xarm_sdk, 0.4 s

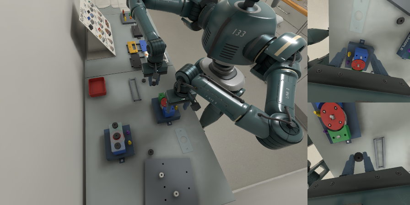R 397 -96 118, 1 1 -100, 94 -34 0, 24. L 406 97 137, 0 1 -100, 94 -34 0, 68. Base. Camera 713 322 711, -35 -44 -83, -82 56 4
right.set_servo_cartesian([396.5, -96.0, 118.2, 179.8, -0.5, 70.0])
right.set_gripper_position(189)
left.set_servo_cartesian([406.4, 97.2, 136.8, 180.0, -0.3, 70.0])
left.set_gripper_position(529)
base.move(0.0, 0.0, 0.0)

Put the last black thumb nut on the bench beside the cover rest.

right.set_servo_cartesian([397.3, -166.7, 46.1, 179.8, -0.3, 70.0])
right.set_gripper_position(1)
left.set_servo_cartesian([396.2, 20.1, 128.2, 179.9, -0.2, 70.1])
base.move(-0.2, -0.1, 0.0)
